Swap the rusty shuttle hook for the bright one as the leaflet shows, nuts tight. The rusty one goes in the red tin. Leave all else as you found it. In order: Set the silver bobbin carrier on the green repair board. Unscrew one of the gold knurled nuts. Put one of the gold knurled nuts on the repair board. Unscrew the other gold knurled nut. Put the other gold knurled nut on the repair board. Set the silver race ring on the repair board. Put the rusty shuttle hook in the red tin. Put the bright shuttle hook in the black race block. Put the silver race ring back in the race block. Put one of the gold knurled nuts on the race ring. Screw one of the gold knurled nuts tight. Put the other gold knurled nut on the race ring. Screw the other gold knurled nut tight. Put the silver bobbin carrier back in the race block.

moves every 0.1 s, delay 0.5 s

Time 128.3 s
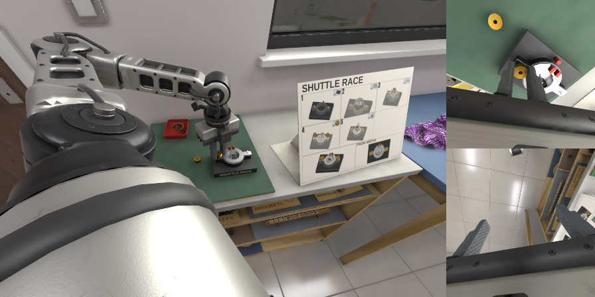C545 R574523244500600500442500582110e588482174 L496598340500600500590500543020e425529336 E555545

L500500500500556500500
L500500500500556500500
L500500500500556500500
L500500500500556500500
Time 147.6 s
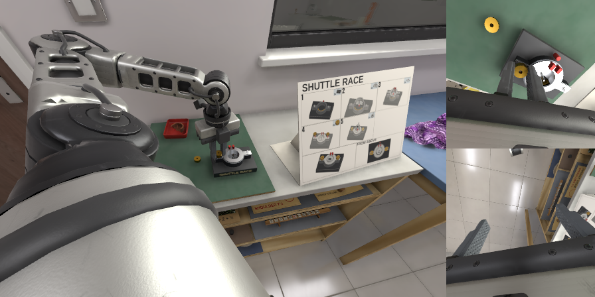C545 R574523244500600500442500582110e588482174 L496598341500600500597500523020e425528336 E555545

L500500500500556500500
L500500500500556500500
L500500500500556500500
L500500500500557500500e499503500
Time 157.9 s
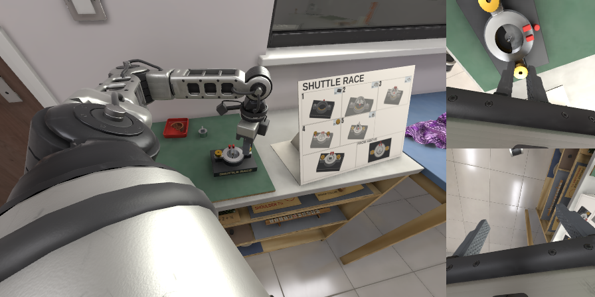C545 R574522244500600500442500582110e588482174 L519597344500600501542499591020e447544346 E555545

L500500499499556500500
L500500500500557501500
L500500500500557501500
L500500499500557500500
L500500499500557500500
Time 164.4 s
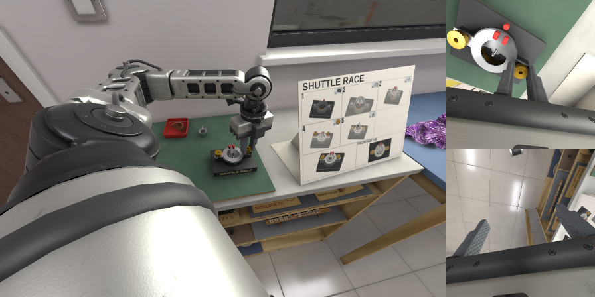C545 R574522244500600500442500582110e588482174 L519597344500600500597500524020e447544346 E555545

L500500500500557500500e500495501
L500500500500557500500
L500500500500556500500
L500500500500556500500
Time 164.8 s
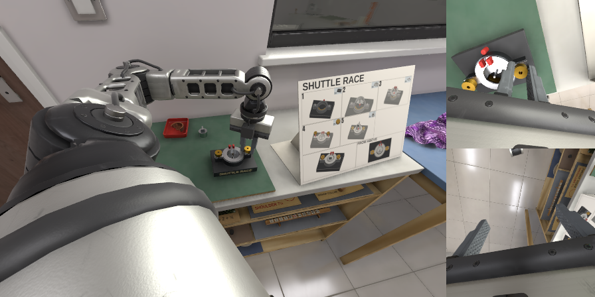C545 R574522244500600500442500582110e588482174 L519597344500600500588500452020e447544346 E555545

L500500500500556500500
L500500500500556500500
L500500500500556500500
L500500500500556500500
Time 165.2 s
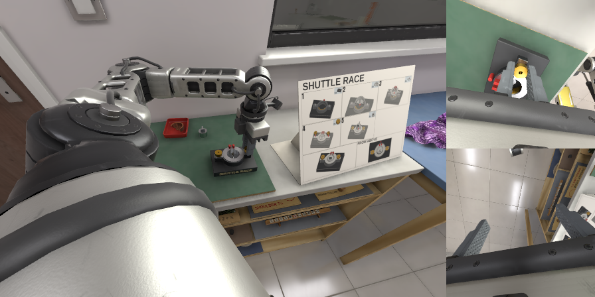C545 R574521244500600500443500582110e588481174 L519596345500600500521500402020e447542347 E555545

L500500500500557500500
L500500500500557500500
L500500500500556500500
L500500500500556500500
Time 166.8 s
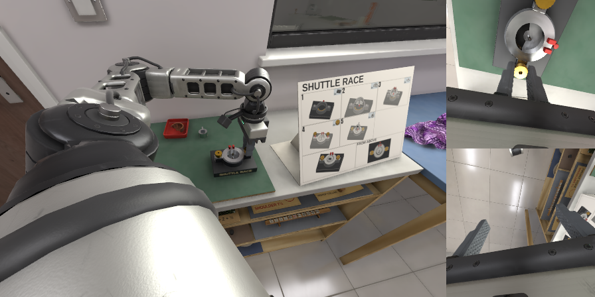C545 R574523244500600500442500582110e588482174 L519598344500600500480500598020e447543346 E555545

L500500500500444500500
L500500500500444500500
L500500500500444500500
L500500500500444500500e501496501
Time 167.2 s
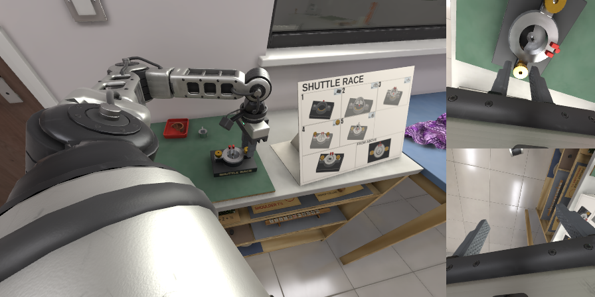C545 R574523244500600500442500582110e588482174 L519598344500600500458500591030e446543346 E555545

L500500500500444500500
L500499500500444500500
L500500499500444500500
L500500500500444500500
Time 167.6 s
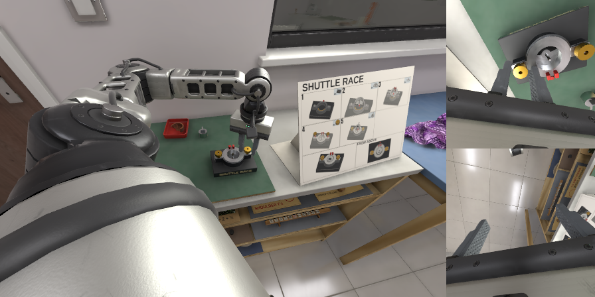C545 R574523244500600500442500582110e588482174 L519598344500600500404500528030e447543346 E555545

L500500500500444500500
L500500500500443500500
L500500500501444500500
L500500500501444500500
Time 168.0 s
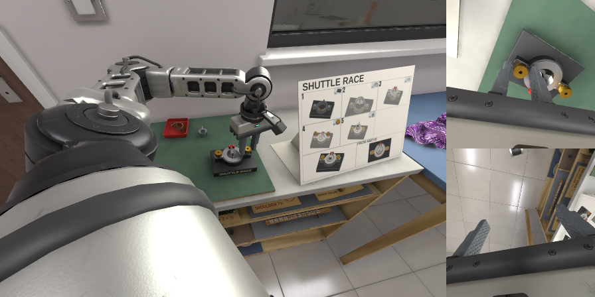C545 R574522244500600500442500582110e588482174 L519597344500600500421500438030e447543346 E555545

L500500500500444500500
L500500500500444500500
L500500500500444500500
L500500500500444500500
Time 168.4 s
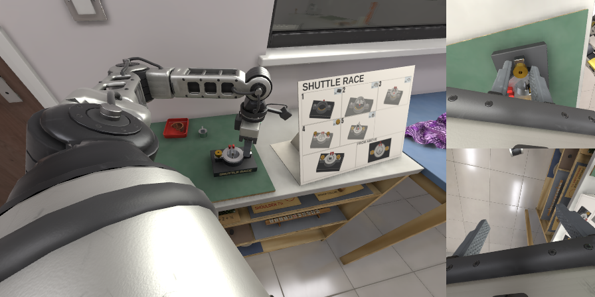C545 R574522244500600500442500582110e588482174 L519597344500600500484500401030e447543346 E555545

L500500500500444500500
L500500500501444500500
L500500500501444500500
L500500500500444500500e498499500
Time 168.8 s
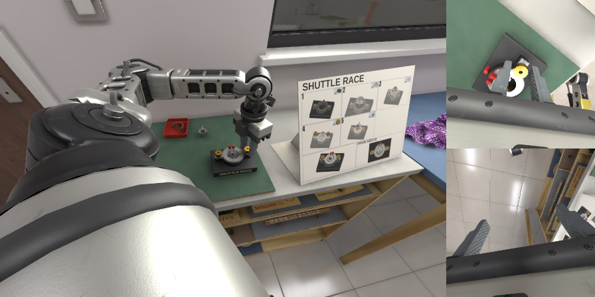C545 R574522244500600500442500582110e588482174 L519597344500600500563500423030e447544346 E555545

L500500500500444500500
L500500500500443500500
L500500500500447500496
L500500500500467500500
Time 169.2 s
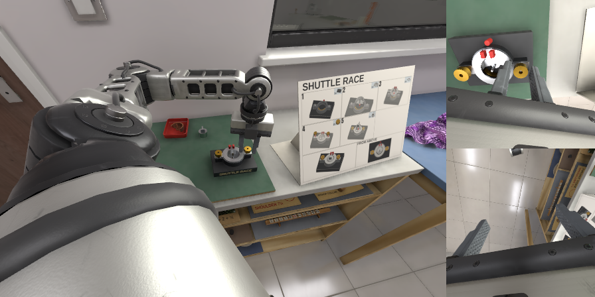C545 R574522244500600500442500582110e588482174 L519597344500600500600500496030e447545346 E555545

L500500500500492500474
L500500500500521500500
L500500500500544500500
L500500500500555500500
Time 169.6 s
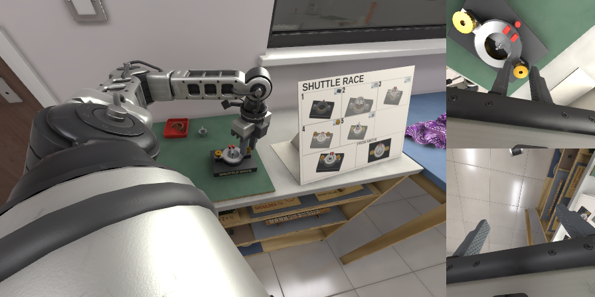C545 R574523244500600500442500582110e588482174 L519597344500600500569500572030e447545346 E555545

L500500500500557500500
L500500500500556500500
L500500500500556500500e501495501
L500500500500556500500
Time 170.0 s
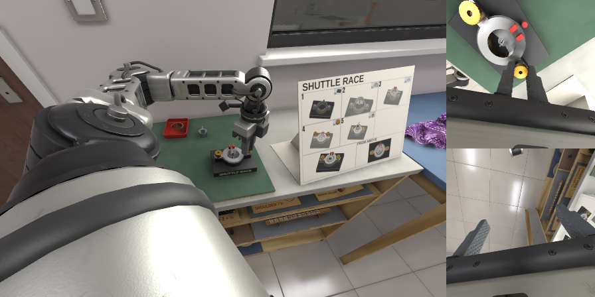C545 R574523244500600500442500582110e588482174 L519597344500600500578500562020e447545346 E555545

L500500500500556500500
L500500500500557500500
L500500500500557500500
L500500500500556500500
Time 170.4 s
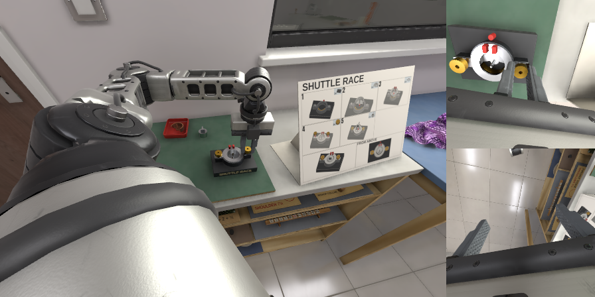C545 R574523244500600500442500582110e588482174 L519597344500600500600500492020e447545346 E555545

L500500500500556501500
L500500500500556501500
L500500500500556500500
L500500500500556500500
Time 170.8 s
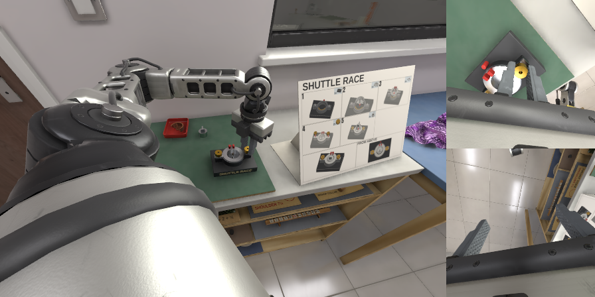C545 R574522244500600500442500582110e588482174 L519597344500600500551500414019e446543346 E555545

L500500500500557500500
L500500500500557500500
L500500500500556500500
L500500500500556500500
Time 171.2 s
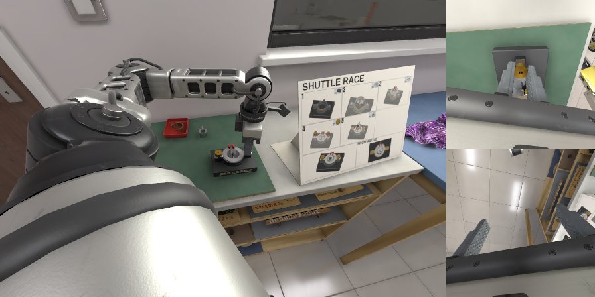C545 R574522244500600500442500582110e588482174 L519597344500600500469500405019e447543346 E555545

L500500500500556500500
L500500500500556500500e501495501
L500500500500556500500
L500500500500556500500
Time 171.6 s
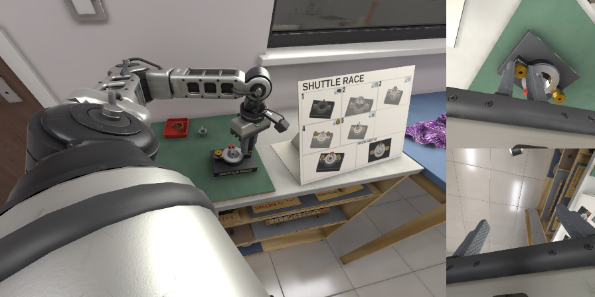C545 R574522244500600500442500582110e588482174 L519597344500600500413500451019e447543346 E555545

L500500500500557500500
L500500500500557501500
L500499500500552500500
L500499500500532500500
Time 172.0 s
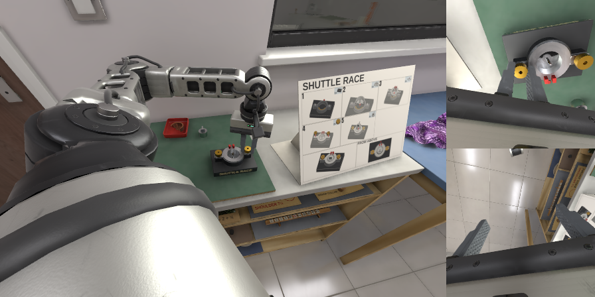C545 R574521244500600500443500582110e588481174 L519596345500600500406500533019e447541347 E555545

L500499500500512500500
hold
hold
hold
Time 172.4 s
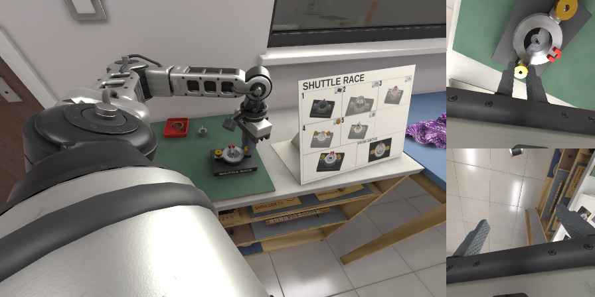C545 R574521244500600500443500582110e588481174 L519596345500600500462500593019e447541347 E555545

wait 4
L500498500500476500511
L500498500500453500500
L500499500500445500500
L500501499500444500500
L500501500500443500500
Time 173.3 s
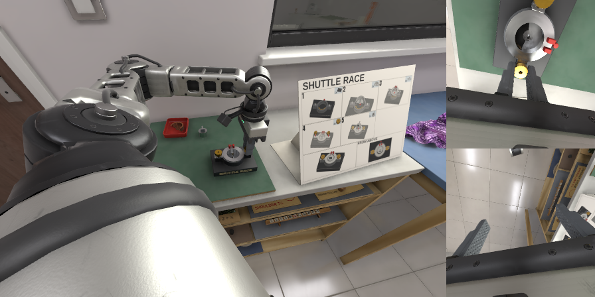C545 R574521244500600500443500582110e588481174 L519596344500600500481500598019e447541347 E555545

L500500500500444500500
L500500500500444500500
L500500499500444500500
L500500500500444500500e499498500
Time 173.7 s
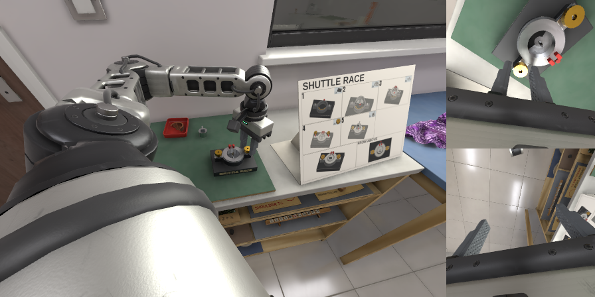C545 R574521244500600500443500582110e588481175 L519595345500600500425500566030e447541347 E555545

L500500500500444500500
L500500500500444500500
L500500500500444500500
L500500500500444500500
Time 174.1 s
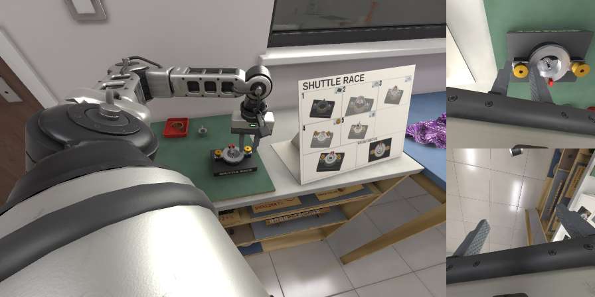C545 R574521244500600500443500582110e588481174 L519595345500600500400500497030e447542347 E555545

L500500500500444500500
L500500500501444500500
L500500500501444500500
L500500500500444499500
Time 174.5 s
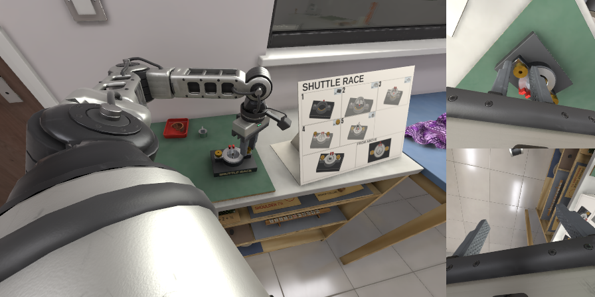C545 R574523244500600500442500582110e588482174 L519597344500600500436500423030e447543346 E555545

L500500500500443499500
L500500500500443500500e500499500
L500500500500444500500
L500500500500444500500
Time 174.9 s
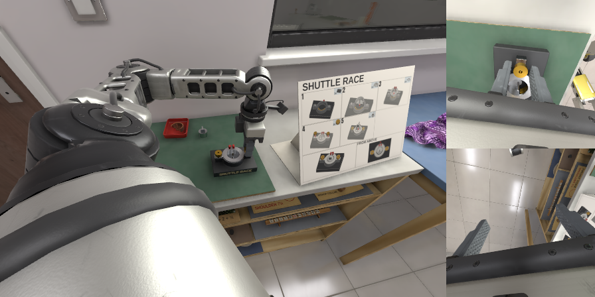C545 R574522244500600500442500582110e588482174 L519597344500600500516500401030e447544346 E555545

L500500500500444500500
L500500500500444500500
L500500500500444500500
L500500500500444500500
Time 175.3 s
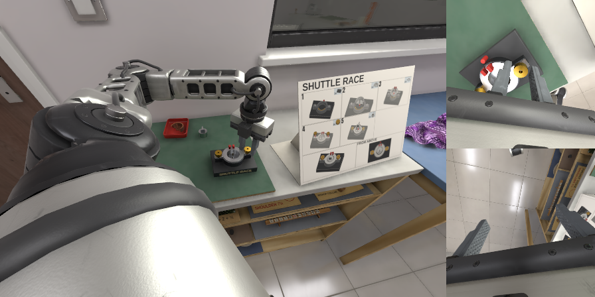C545 R574522244500600500442500582110e588482174 L519597344500600500585500447030e447544346 E555545

L500500500500448500496e501497501
L500500500500467500500
L500499500500491500474
L500500500500521500500
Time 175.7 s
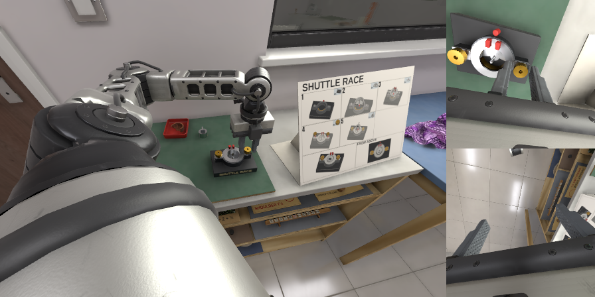C545 R574523244500600500442500582110e588482174 L519597344500600500596500528030e447545346 E555545

L500500500500545500500
L500500500500555500500
L500500500500556500500
L500500500500556501500
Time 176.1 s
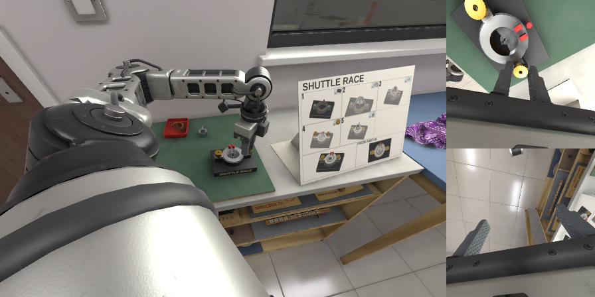C545 R574522244500600500443500582110e588482174 L519597344500600500555500584026e447544346 E555545

L500500500500556501500
L500500500500556500500
L500500500500557500500
L500500500500557500500
